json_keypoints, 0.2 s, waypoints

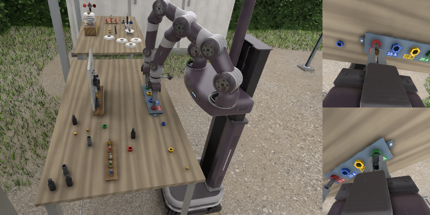R 317 -352 67, -1 1 -100, -37 -93 0, 18. L 318 -113 88, 0 0 -100, 0 -100 0, 10. Base. Camera 563 940 815, -22 -78 -59, -97 21 8
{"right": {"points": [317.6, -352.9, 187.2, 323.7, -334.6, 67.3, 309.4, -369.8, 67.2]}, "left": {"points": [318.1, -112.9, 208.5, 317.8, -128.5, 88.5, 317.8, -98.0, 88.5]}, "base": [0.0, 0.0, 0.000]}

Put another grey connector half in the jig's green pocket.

{"right": {"points": [317.3, -352.6, 176.1, 320.2, -342.5, 56.2, 312.6, -361.5, 56.1]}, "left": {"points": [317.9, -112.3, 200.0, 317.6, -122.8, 80.0, 317.6, -102.3, 80.0]}, "base": [-0.1, 0.1, 0.000]}
